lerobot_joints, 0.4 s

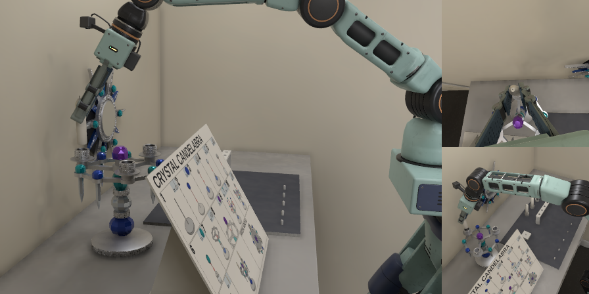R joints -23 51 -17 44 16 57 -4, 790 213 1093, 48 12 -87, 24 -97 -1, 20. Torso joints 354. Base. Camera 338 1184 1268, 15 -96 -23, -99 -16 2
{"j1.pos": -22.5, "j2.pos": 51.2, "j3.pos": -17.3, "j4.pos": 44.1, "j5.pos": 15.7, "j6.pos": 56.5, "j7.pos": -3.7, "grip.pos": 14, "t1.pos": 353.5, "forward.pos": 0.0, "left.pos": 0.0, "turn_left.pos": 0.0}

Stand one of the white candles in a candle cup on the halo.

{"j1.pos": -22.6, "j2.pos": 51.5, "j3.pos": -17.2, "j4.pos": 43.7, "j5.pos": 15.8, "j6.pos": 56.4, "j7.pos": -3.8, "grip.pos": 12, "t1.pos": 353.6, "forward.pos": 0.0, "left.pos": 0.1, "turn_left.pos": 0.0}
